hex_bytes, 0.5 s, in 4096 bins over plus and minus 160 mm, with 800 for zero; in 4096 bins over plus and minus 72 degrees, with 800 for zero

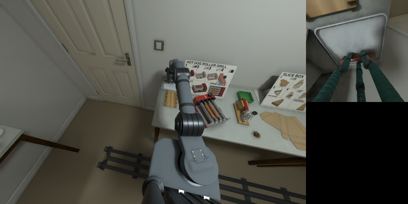R 184 791 773, 6 94 33, -94 17 -30, 36. Base. Camera 1675, 0 84 54, 100 0 0

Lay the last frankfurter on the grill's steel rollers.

8008008007FF805805CEE800800800
